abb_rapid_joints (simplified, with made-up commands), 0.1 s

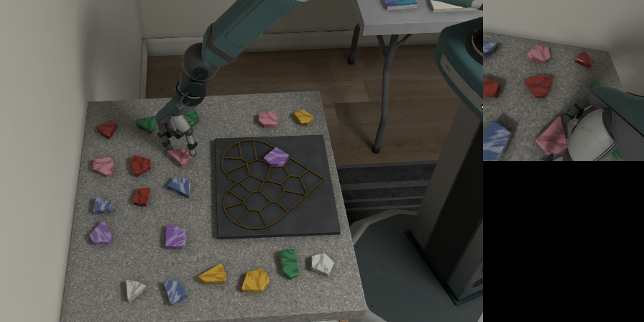R joints 23 67 72 23 38, 663 -224 30, -4 42 -91, 53 -76 -38, 35, tips 15 12 125, 15 81 125, 6 43 74. Torso joints 787. Base. Camera 887 651 1063, -25 -59 -77, -92 39 0
MoveAbsJ [23.3,66.9,72.3,22.7,37.9], v10, fine, tool0;
g_MoveTo 35.1;
Set_thumb [15.2,12.1,124.7];
Set_index [14.9,81.2,125.2];
Set_middle [6.1,43.3,74.0];
Set_torso [787.3];
Set_base [0.0,0.0,0.0];

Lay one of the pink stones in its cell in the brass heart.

MoveAbsJ [21.2,68.2,68.7,25.9,30.1], v150, fine, tool0;
g_MoveTo 35.0;
Set_thumb [15.2,11.7,124.7];
Set_index [14.9,81.9,125.1];
Set_middle [6.1,43.3,74.1];
